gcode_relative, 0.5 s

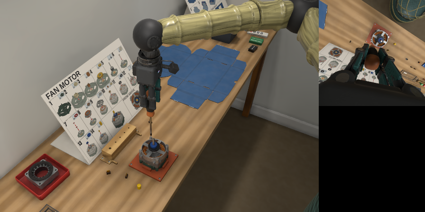R 672 -318 258, -1 0 -100, -18 98 0, 27. Camera 277 323 921, 36 -64 -68, -87 -50 0

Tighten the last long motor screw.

G91 G1 X0.9 Y0.4 Z-0.4 A0.0 B0.0 C55.8 S0.3
